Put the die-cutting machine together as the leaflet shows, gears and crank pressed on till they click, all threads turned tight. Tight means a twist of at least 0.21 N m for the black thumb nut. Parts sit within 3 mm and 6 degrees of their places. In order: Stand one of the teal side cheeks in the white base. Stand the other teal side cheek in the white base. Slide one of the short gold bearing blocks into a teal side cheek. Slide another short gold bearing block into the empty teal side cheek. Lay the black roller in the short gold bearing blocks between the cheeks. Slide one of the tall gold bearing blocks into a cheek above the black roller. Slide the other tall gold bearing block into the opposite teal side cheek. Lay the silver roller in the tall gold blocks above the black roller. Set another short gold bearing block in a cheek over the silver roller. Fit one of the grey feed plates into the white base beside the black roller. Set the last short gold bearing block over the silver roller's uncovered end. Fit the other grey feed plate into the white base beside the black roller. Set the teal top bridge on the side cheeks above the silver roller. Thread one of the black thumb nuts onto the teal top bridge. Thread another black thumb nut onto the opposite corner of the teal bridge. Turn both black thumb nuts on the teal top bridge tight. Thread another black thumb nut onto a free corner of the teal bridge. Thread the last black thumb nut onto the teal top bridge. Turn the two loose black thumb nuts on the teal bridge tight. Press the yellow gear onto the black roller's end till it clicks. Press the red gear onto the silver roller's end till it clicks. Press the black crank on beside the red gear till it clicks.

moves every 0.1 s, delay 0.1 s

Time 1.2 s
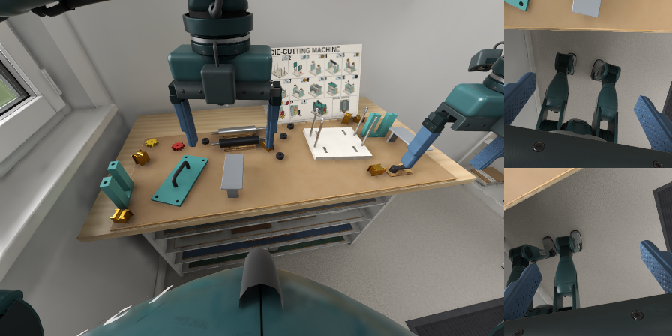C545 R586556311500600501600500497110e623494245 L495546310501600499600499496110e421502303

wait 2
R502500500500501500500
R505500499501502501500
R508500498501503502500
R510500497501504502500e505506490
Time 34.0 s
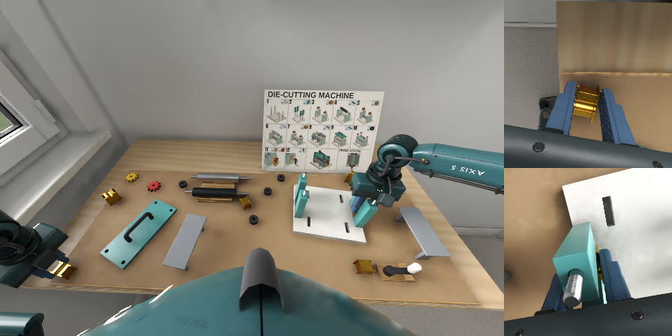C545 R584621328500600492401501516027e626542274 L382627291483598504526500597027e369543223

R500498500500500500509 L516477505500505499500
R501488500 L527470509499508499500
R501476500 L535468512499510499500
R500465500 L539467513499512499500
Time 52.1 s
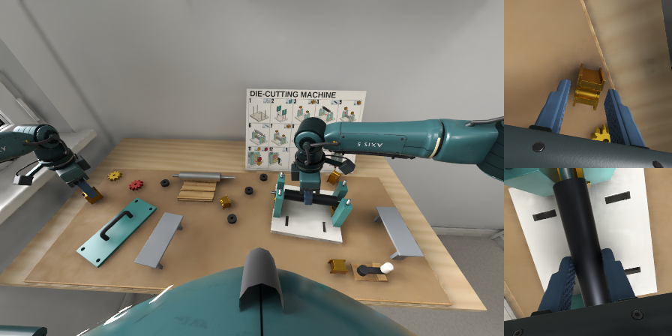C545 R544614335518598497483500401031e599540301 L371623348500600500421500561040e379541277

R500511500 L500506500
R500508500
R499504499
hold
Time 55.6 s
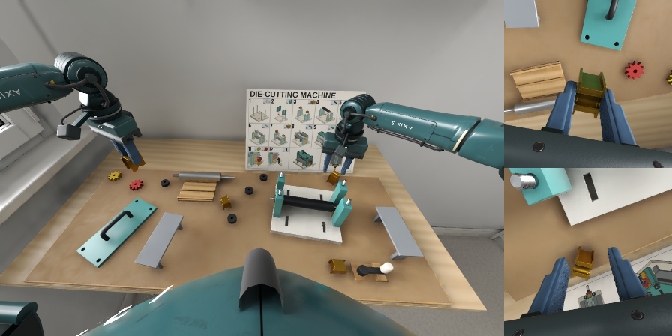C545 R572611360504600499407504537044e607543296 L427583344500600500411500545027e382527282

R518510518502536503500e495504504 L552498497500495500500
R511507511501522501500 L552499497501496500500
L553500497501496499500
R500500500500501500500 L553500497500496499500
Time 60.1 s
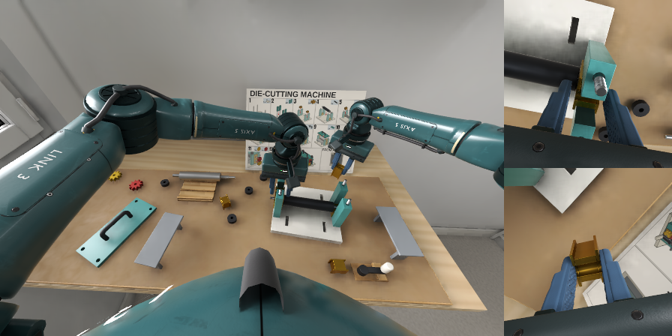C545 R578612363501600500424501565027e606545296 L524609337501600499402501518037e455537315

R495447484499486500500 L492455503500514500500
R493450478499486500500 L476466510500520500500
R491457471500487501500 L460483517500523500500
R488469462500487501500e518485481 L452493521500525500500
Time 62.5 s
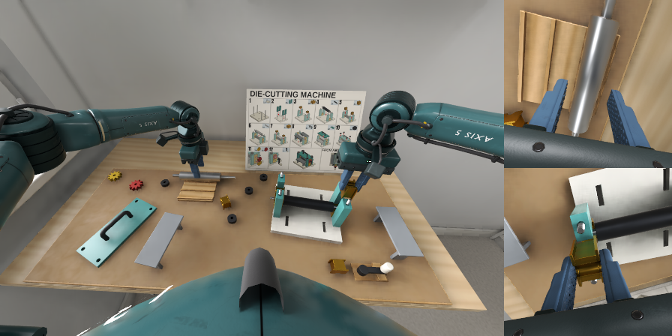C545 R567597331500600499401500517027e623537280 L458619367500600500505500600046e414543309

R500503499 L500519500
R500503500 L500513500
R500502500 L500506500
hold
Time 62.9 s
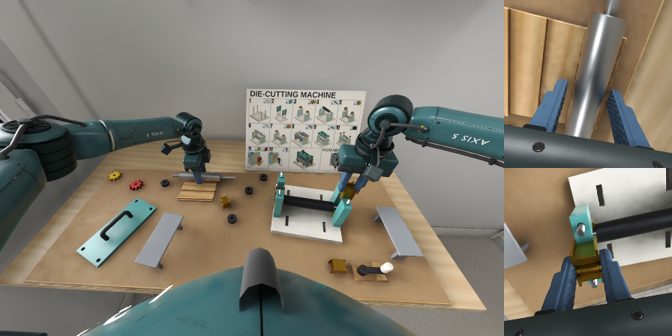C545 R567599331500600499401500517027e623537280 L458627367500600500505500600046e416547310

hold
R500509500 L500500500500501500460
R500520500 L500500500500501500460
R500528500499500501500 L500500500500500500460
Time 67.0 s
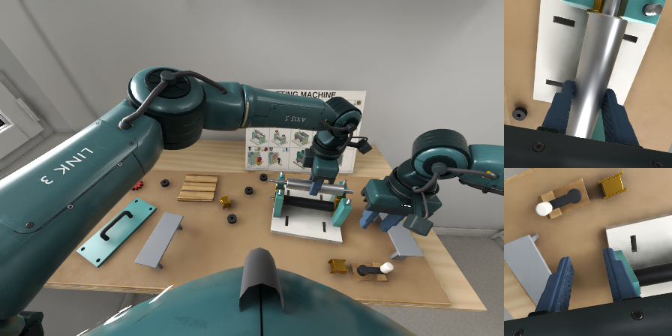C545 R574601306499600499401500517035e633538260 L545602333501600500482500402031e475530309

L500513500
L500513499
L500510499
L500508500
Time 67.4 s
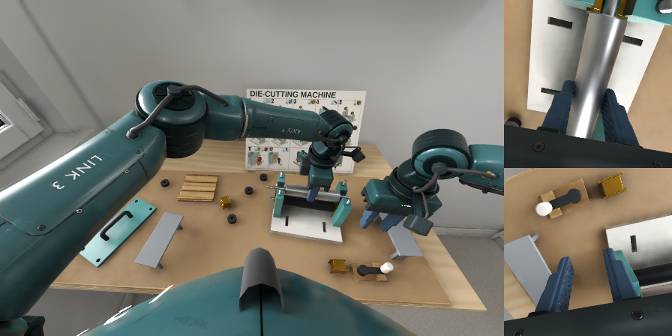C545 R574601306499600499401500517035e633538260 L545609333502600499481500402031e475534310

L500504500
hold
hold
R495505496500484498504 L500501499500500500513
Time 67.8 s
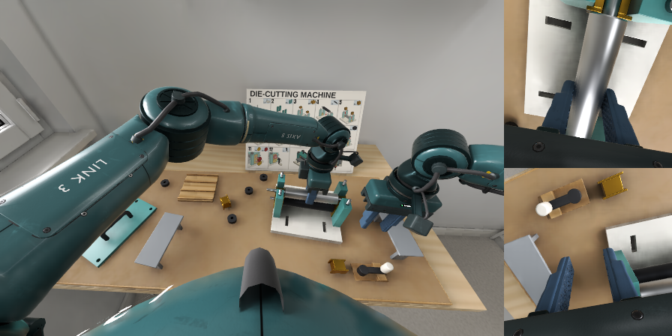C545 R574601306499600499401500517035e633538260 L545611333502600499481500402031e476536310

R490510491500468497500 L500498500
R489512490500464497500 L497487500500501500500
R489512490499464497500e495501513 L492474501500503500500
R488511490498463497500e494500515 L480467502500509500500
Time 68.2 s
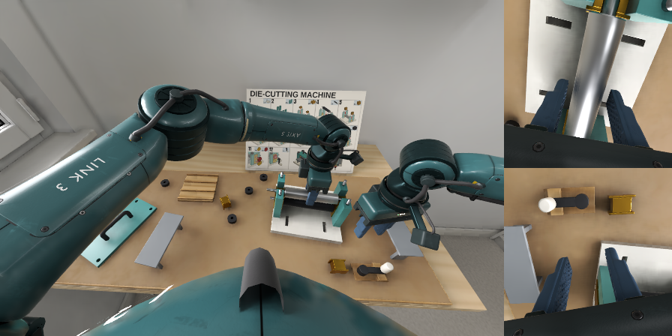C545 R570605303504600499402503479039e632540263 L545609333502600499481500402044e475534310

R488511490498463497500e492501516 L467466504500515500500
R488512490497463496500 L458468505500518500500
R488512490497463497500 L454473505500518501500
R489512490496464497500 L451482506500518501500
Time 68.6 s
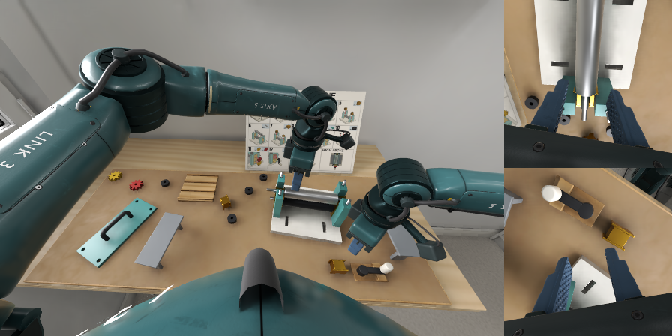C545 R565610298510599499429506429039e628541271 L532595335502600500462501408044e460524313

R489511489495464497500 L449490506500518501500
R488511490495464497500 L449502506500518501500
R490511491495466497500e486502519 L450513506500518501500
R494507494497479498500 L454525505500518501500
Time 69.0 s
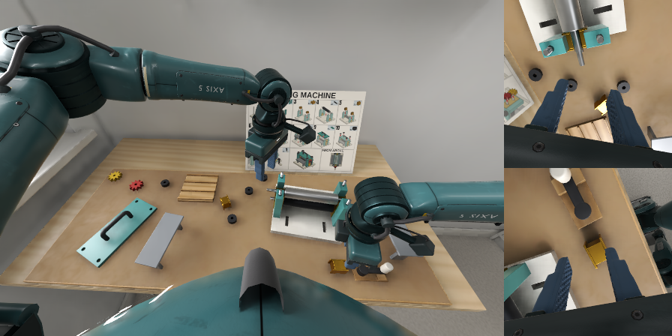C545 R560616294515599499478503403039e623543279 L510590337502600500438501422044e439520314

L461533505500518501500
R500500500500499500500 L465539504500519501500
L469542503500518501500
L473540503500516501500
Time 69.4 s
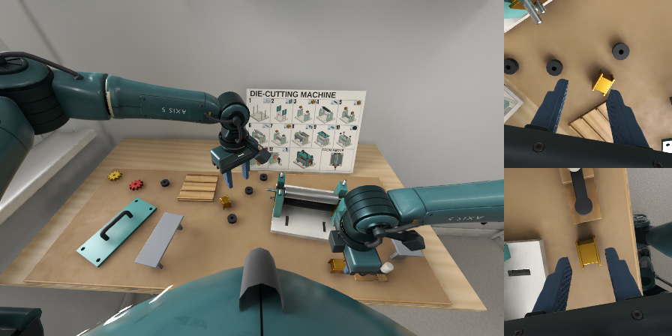C545 R558617292517598500497500400039e621543282 L491603339501600500418501442044e424527312

L478534502500514501500e490513498
L487519502500508501500
L495506501
L500500500500500500500
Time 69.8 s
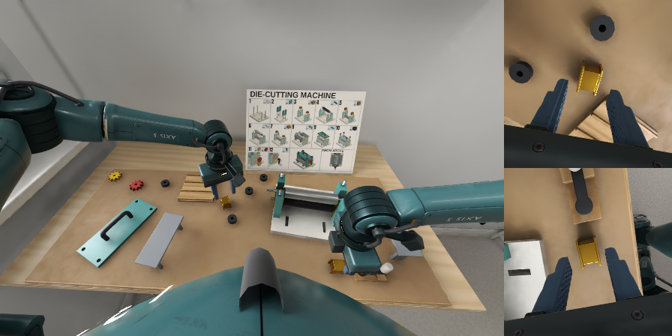C545 R558618292518598500497500400039e621543282 L482618340500600500409500459044e420534311

hold
R500501500 L500501500500500500495
R499511501 L500510500500501500500
R498521501 L499520499
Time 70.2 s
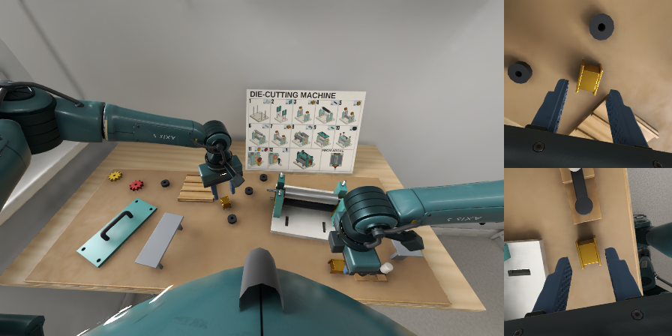C545 R558618292518598500497500400039e621543282 L482618340500600500409500460040e419534311

R499522501 L499522499
R500517500 L500517500
R500509500 L500510500
R500503500
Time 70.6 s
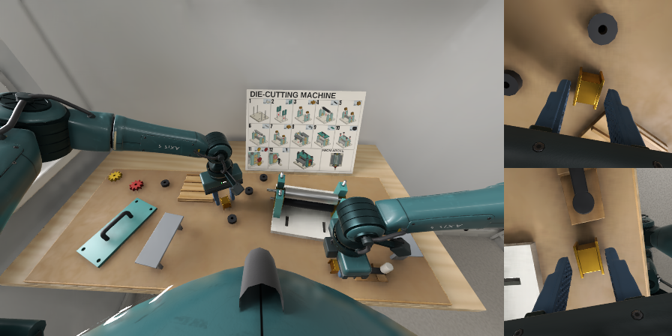C545 R558626293518598500497500400039e619548283 L482626340500600500408500460039e421539312

hold
hold
R500500500500500500461 L500500500500500500461
hold
hold
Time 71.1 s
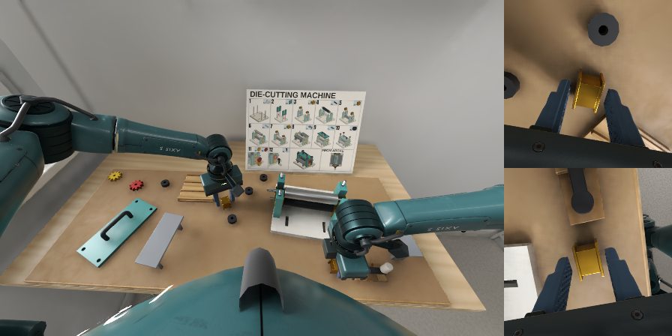C545 R558627293518598500497500400039e619548283 L482627340500600500408500460035e421539312

hold
hold
hold
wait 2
L503486500500503500500
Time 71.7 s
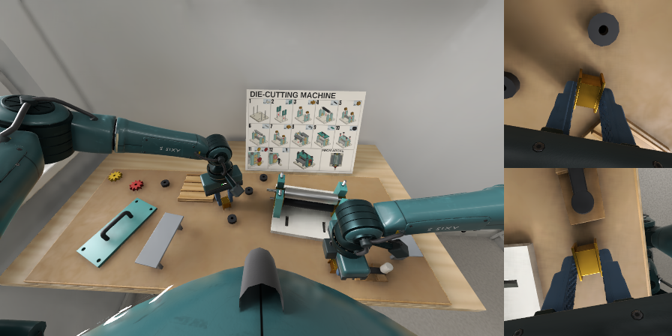C545 R558627293518598500497500400027e619548283 L482627340500600500408500460027e421539312

L507472499500505500500
L512460499500508500500
L516454499500511500500
L519452499500512500500
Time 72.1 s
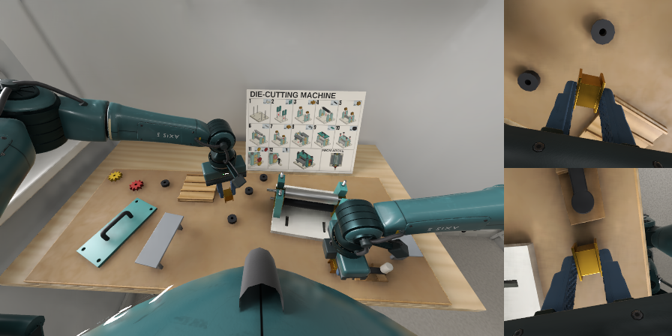C545 R558627293518598500497500400027e619548283 L486614340500600500405500470027e421534312

L521454498500513500500
L527458498500513500500
L534464498499513500500
L541476497499512500500
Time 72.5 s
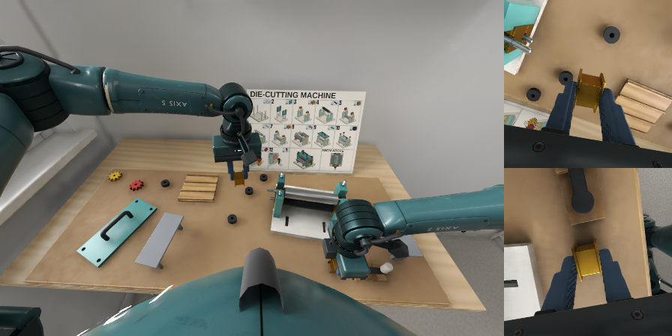C545 R558627293518598500497500400027e619548283 L496594339500600500401500489027e426525312

L547486496500512500500
L549495496501513500500
L547503496500512500500
L535515497500510500500
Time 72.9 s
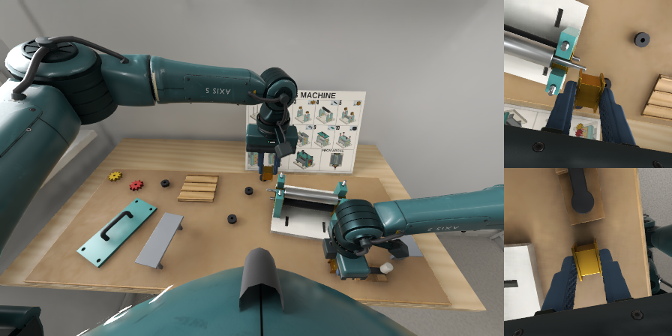C545 R558627293517598500497500400027e619548283 L517589337500600500400500509027e444523315

L519523499500507499500
L506517500500504499500
L501506500
hold
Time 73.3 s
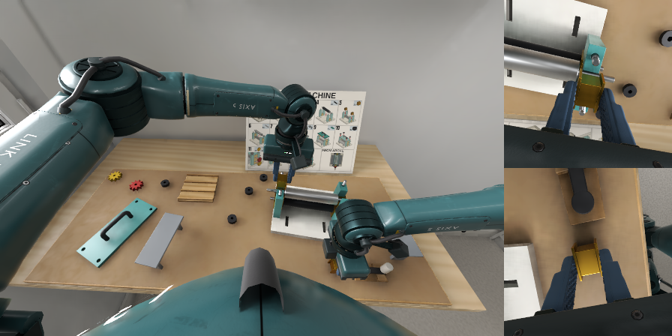C545 R558627293518598500497500400027e619548283 L524597337500600500402500518027e454528315

hold
L500503500
L500505500500501500500
L500505500
L499503500
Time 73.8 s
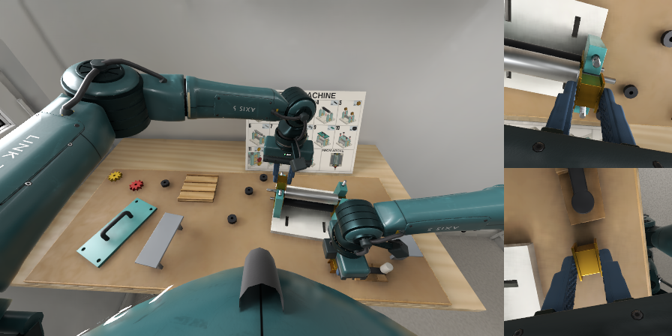C545 R558627293518598500497500400027e619548283 L524598337500600500402500519027e454529315

L499503500e501499500
L500504500e501497499
Le502500500
hold
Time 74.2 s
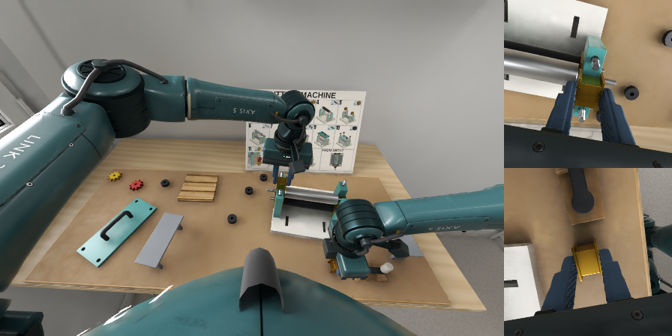C545 R558627293518598500497500400027e619548283 L524599337500600500402500519027e454528315

hold
hold
L500510500
L500519500
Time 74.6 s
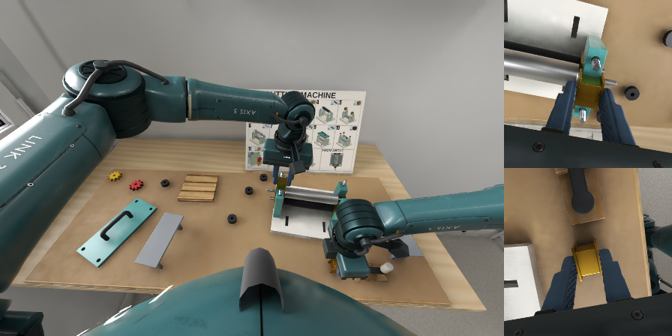C545 R558627293518598500497500400027e619548283 L524600337500600500402500519027e454529315

L500514500
L500504500
hold
hold
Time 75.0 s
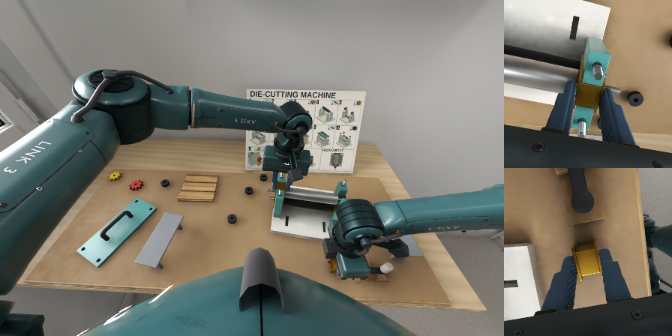C545 R558627293518598500497500400027e619548283 L524605337500600500402500519027e455532315

R500485503500495501500 L500500499500500500510
R501469506499488501500 L499499500500500500508
R502458510499479501500 L493490501
R503452513499472502500 L484480503
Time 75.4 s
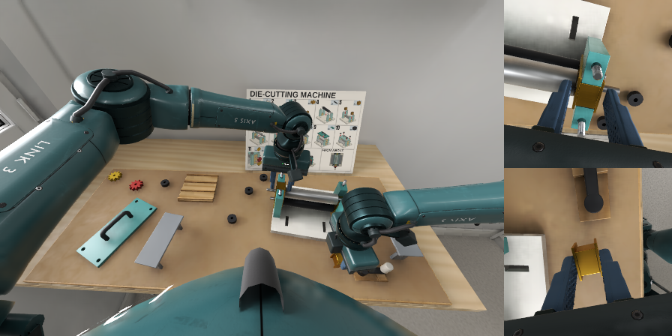C545 R558618295516599501510499401027e620544282 L524604337500600500402500519037e454532315

R503449515500470502500e511469486 L469478505
R504449517500469502500 L456480506
R505452523500468501500 L449483503
R507459529500469500500 L450486497
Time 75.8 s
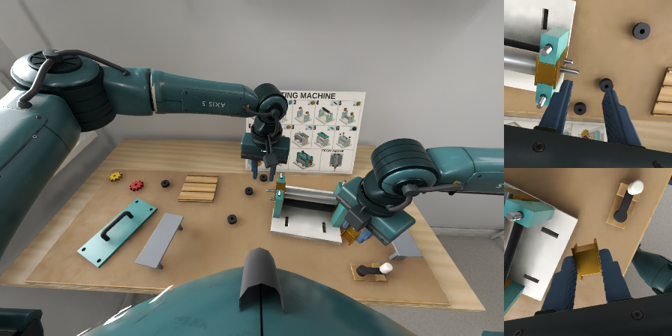C545 R560596302511599507554500416027e625533276 L509596339500600500402500519035e442526315

R510470539501469500500 L451489489
R512483547502469500500 L452492480500501500500
R513499550502469499500 L456496472
R511512547503469499500 L459499467
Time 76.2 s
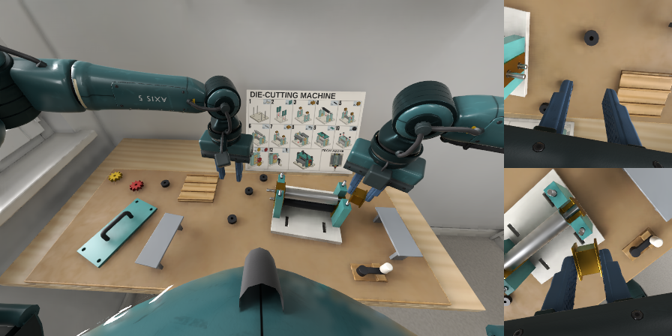C545 R565585320506599512586501449027e626529274 L487591333501600501402501520035e419522310

R507526530503474499500e498508504 L460503465499500501500
R503534511502481499500 L460507466e463500475
R500523501501489499500 L460512469
R500508499 L458518472
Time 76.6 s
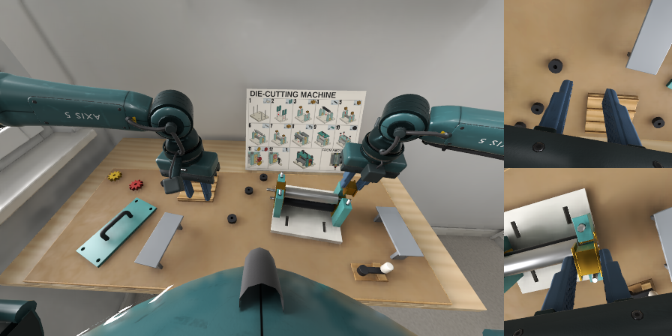C545 R567595330503599516598500481027e625532276 L469593318501600500402500520035e401521299

L457524477500501501500
L458527481
R500500500 L463526484
L468522487
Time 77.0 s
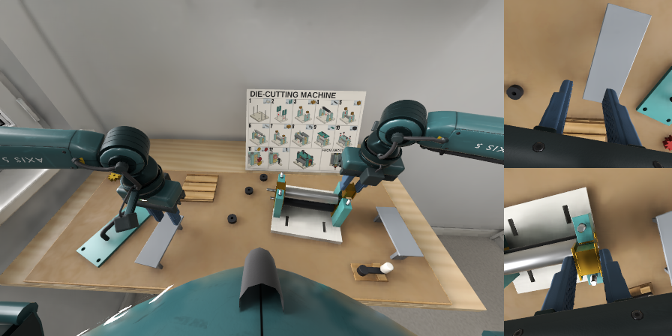C545 R567596330503599517598500483027e625532276 L451603308500600501402500521035e384528285

L482513492
L495504497
hold
L500500501499500500500
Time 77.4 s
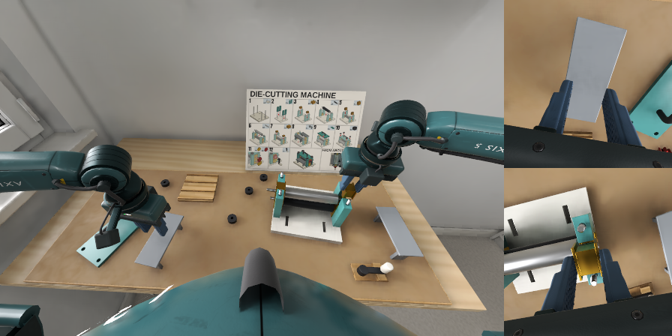C545 R567596330503599517598500483027e625532276 L445608305500600501402500521035e378532277

hold
L500500500
R500500500501500500500 L500500500500500500539
R500502500
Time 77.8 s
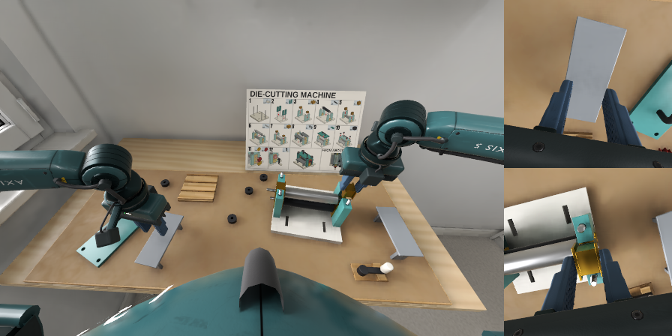C545 R567596330503599517598500483027e625532276 L445608305500600500402500521035e378532277

R500504500501499499500 L500501500
R499504501 L500508500
R499503500 L500516500500501500500e503503505
R500503500 L500521500e504503507
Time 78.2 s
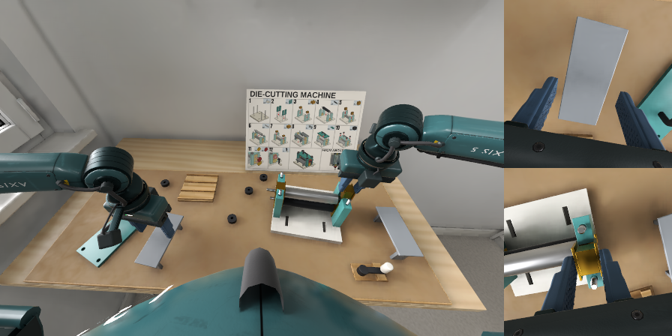C545 R567598331504598518599499484027e625533276 L445610305500600500402501521071e378532277

R500504500 L500522501
L500518500
L500512500
L500506500
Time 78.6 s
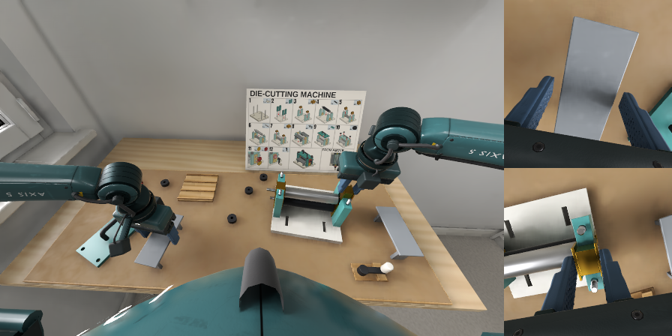C545 R567599331504598518599499483027e625533276 L445619305500600500402500521074e380534280

hold
hold
L499500500500501500500
hold
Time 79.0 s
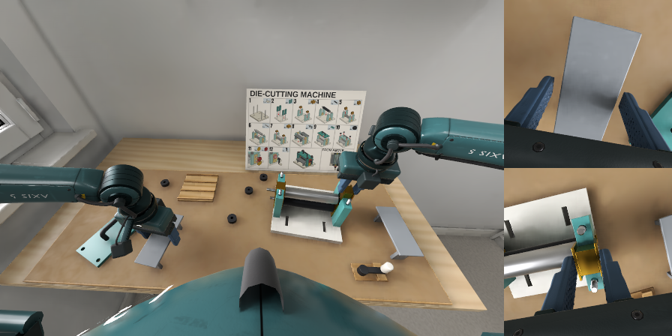C545 R567599331504598518599499483027e625533276 L445620306500600500402500522074e380535280

L500500500
R500501500 L500500500500500500460
R500510500 L500500500500500500460
R500518500 L500500500500500500460
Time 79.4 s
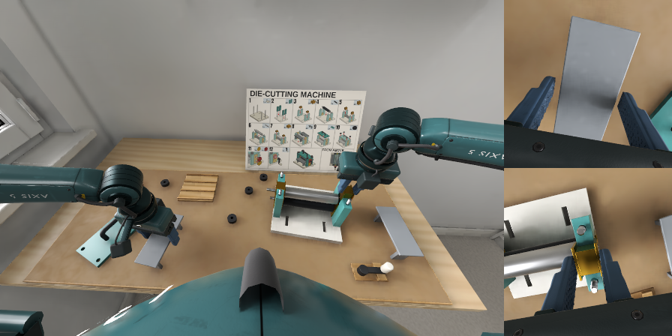C545 R567600331504598518599499483027e625533276 L444620306500600500403500522067e380535280

R500513500 L500500500500500500460
R500504499 L500500500500500500490
L500500499500500500490
L500500499500500500490
hold
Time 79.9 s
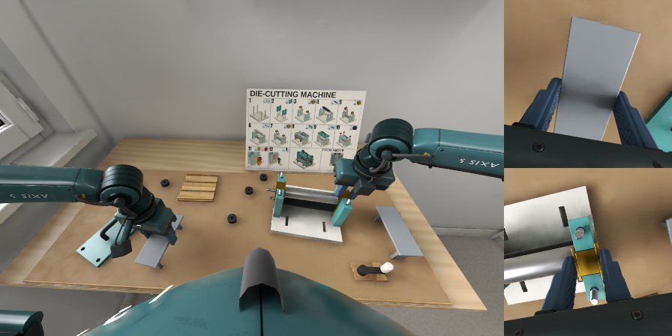C545 R567604331504598518599499483027e625535277 L445620306500600500403500522057e380535280

L500500500
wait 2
R500500500500500500510 L508488501501504500500
R500498500500500500508 L517477502501509500500
R500486499499500500500 L531475503501515500500
R503474498498499500500 L543479503501520500500e529486535
